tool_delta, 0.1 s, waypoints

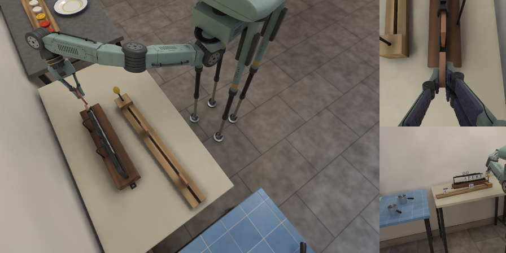R -506 737 537, 26 89 -38, -83 0 -56, 8. Base. Camera 864, 0 90 45, 100 0 0

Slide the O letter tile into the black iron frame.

R508500506500500499492 B500501500
